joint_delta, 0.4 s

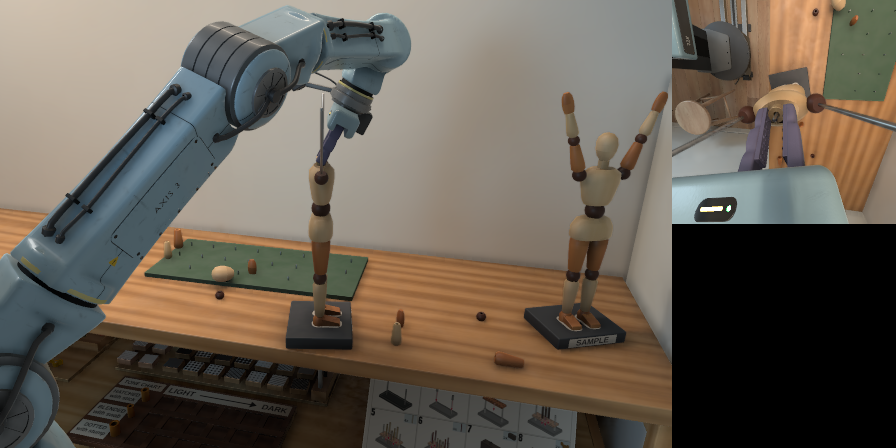R joints 38 42 26 53 -40 127 16, 590 -196 331, -11 42 -90, 97 24 0, 15. Torso joints 468. Camera -297 -430 541, 91 22 -34, 24 -97 2

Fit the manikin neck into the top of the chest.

R499502500498500500500511
